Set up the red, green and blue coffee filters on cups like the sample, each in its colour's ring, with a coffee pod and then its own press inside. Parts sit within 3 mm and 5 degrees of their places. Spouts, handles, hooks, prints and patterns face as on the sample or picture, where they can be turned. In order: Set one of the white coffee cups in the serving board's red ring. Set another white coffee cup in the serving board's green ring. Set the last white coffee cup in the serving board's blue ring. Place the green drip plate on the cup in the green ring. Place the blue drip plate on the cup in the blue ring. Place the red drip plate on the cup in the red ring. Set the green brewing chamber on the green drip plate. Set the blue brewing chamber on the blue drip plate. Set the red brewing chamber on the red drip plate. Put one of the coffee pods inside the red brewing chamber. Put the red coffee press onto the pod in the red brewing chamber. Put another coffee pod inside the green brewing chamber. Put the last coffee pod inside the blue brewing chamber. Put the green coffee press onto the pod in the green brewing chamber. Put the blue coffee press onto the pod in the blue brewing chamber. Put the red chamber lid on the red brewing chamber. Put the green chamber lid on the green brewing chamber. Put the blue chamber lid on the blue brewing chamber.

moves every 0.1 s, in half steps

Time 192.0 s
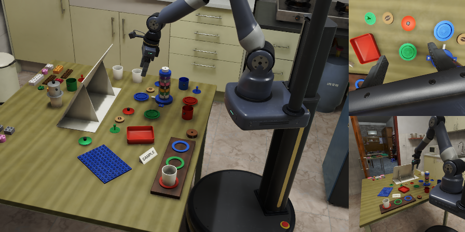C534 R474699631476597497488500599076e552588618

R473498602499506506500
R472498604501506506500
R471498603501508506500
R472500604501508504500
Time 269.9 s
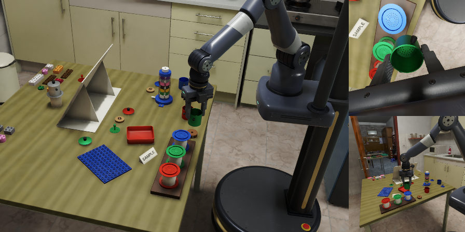C534 R531704552500600500591500541052e587596591

R461490461
R447496446
R444510441
R447526446
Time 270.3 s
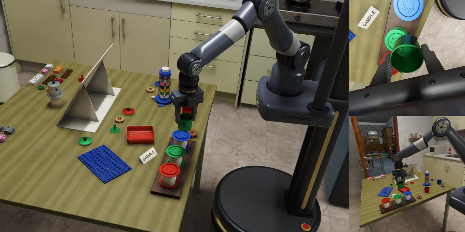C534 R520704541500600500591500541052e580606584

R464550465
R482570482
R494562493
R500542498
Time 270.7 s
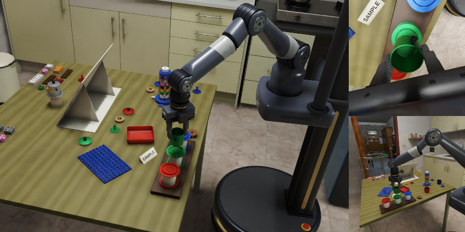C534 R515717535501600500591499541052e574617579

R502518502
R503504503
hold
hold
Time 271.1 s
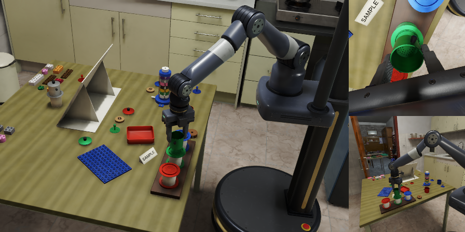C534 R515720535500600500591500541052e573618578

R502506502
R502516502
R502522502
R502522502
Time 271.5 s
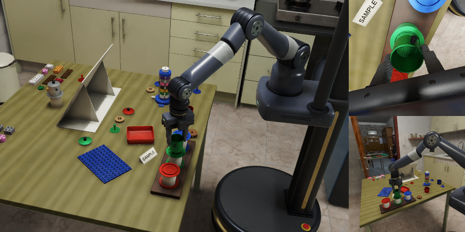C534 R515723535500600500591500541052e572620578

R502518502
R502512502
hold
R502500502
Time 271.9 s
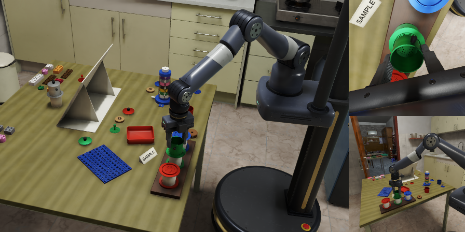C534 R515726535500600500591500541052e571621577

hold
hold
R500498502500500500522
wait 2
R502498502
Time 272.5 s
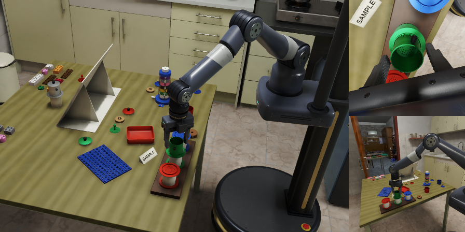C534 R515727535500600500591500541072e571622577

hold
hold
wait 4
R502486502
R502468502
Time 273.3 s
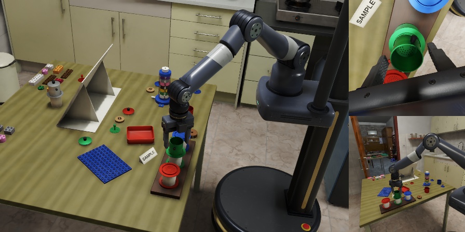C534 R515726535500600500591500541074e572621577

R506452517
R509444543498498500500
R516450572
R521468594500498500500
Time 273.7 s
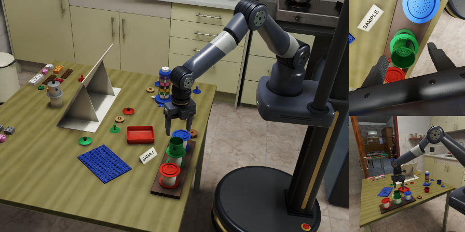C534 R516715544500600499591501542074e575611584

R523486604
R524492607
R524496607500498500500
R524498607
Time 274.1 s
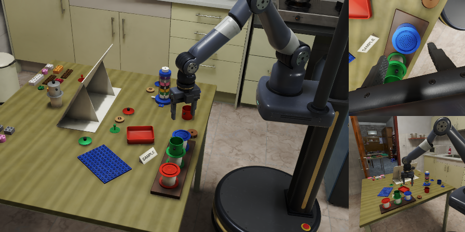C534 R521713567500600499590501543074e579600596

R522498608
R522498608502498500500
R520498608
R517498607
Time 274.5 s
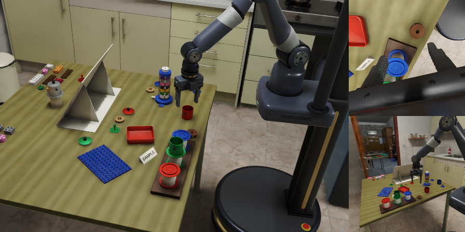C534 R525713590500600499590501544074e582595608

R516498609500498500500
R513500608
R510498610
R509498608502498500500
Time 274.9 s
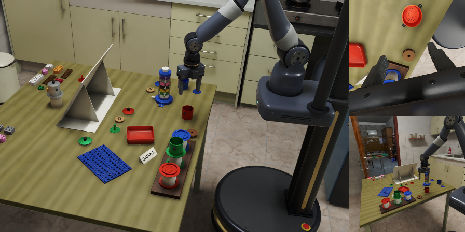C534 R528714611500600499590501545074e583592620

R507500609
R504500610
R502498610500498502500
R501498608
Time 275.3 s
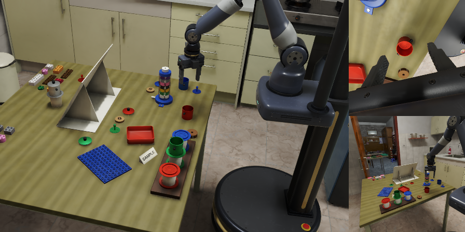C534 R529713639499600499589501546074e584592632

R499500607502498500500
R497502609
R497504607
R495506608500498500500
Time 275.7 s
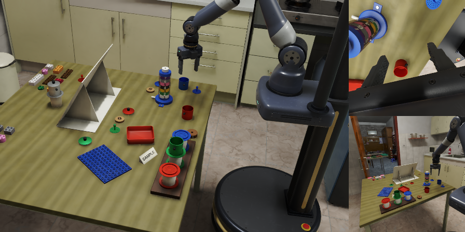C534 R528714663499600499588501547074e583594643

R496516605
R496526603
R496542593502498502500
R497562580
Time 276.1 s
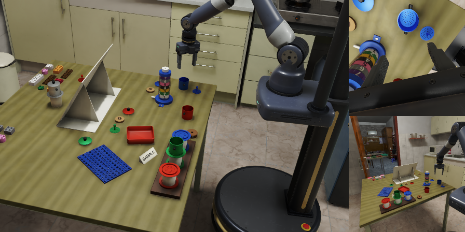C534 R526720685499600499588501548074e579602656

R498566556
R500556529
R502536508
R502514502
